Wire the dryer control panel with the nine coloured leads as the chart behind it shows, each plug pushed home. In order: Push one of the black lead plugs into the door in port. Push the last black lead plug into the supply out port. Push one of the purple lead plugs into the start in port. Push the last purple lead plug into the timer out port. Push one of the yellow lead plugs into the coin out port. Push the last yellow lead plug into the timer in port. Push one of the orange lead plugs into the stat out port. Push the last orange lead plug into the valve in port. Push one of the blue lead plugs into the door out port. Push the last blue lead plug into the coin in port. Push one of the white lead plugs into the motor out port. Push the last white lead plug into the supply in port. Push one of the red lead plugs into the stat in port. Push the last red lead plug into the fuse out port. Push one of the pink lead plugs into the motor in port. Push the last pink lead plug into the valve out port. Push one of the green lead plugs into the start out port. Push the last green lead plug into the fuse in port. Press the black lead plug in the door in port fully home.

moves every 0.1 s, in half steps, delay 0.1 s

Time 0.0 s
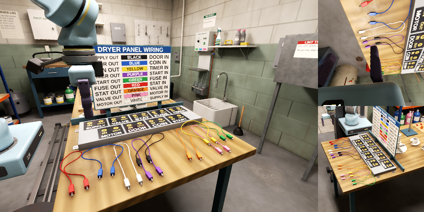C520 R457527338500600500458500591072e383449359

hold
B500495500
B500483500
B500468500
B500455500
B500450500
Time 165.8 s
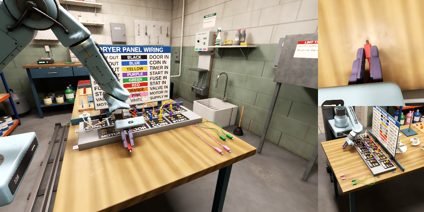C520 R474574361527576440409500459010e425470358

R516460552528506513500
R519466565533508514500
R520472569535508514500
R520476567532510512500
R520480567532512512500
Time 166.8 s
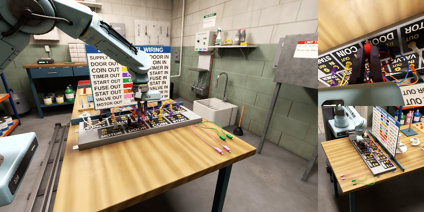C520 R484558395502600491403500476010e430474349

R522488569532520504500
R522490569530522505500
R522492571530524503500
R525492572529524501500
R524494568527524499500
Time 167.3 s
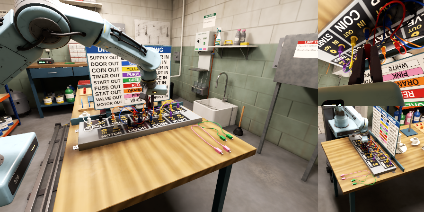C520 R490555414499598520400499496010e435481350

R524498570525528500500
R525500572524528498500
R526502570522528496500
R528504569521530494500
R528512567519530493500
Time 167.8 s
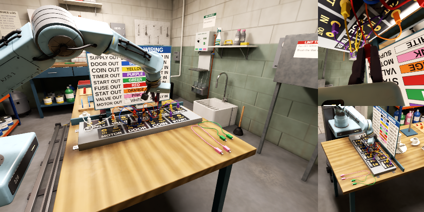C520 R497554433508590542402499521010e439487356

R525524566517530494500
R521534557515530494500
R516546539513526493500
R511550520509518494500
R504548509505510497500
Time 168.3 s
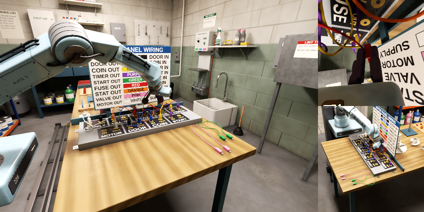C520 R504561449526582551412499547010e440493366

R501536502
hold
R499502498
hold
hold
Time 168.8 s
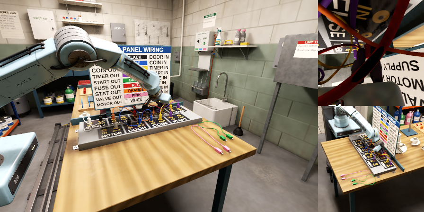C520 R504569450529581552414499550010e441495368

R500506500
R501512502
R501514502
R500514500
R500518500
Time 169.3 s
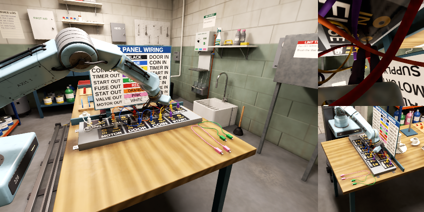C520 R505571451529581552414499550010e441496369

R500524500
R500532500
R500538500
R500532500
R500528500e508518500
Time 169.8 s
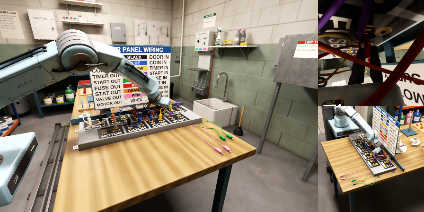C520 R504574451531579553413500550010e442498369

R500516500
R500502500
R500500500
R500500500499500502500
hold
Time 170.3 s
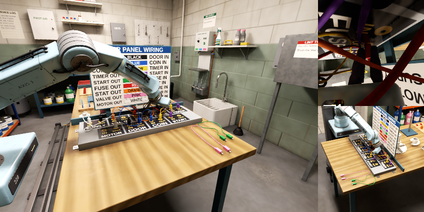C520 R505574451529580552414499550010e442498368

hold
R500500500500500500519
hold
hold
hold
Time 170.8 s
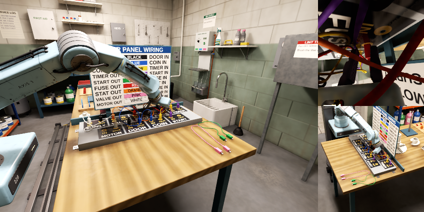C520 R504574451529581551414499550029e442498369

R499496498
R491480490
R485460481498498501500
R478444473493494504500
R478434471487486507500
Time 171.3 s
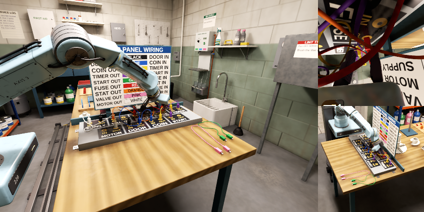C520 R502567448528582551413500549029e440494366

R489430472480480509500
R499430473476476510500
R509438471474476511500
R519446462474476511500
R525464452473474509500
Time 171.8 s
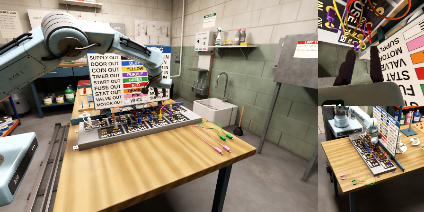C520 R501549439512592536405500532029e437488365

R529480443471474508500
R525490438470476506500
R521500437472476503500
R518506433472474503500
R518510433471474501500
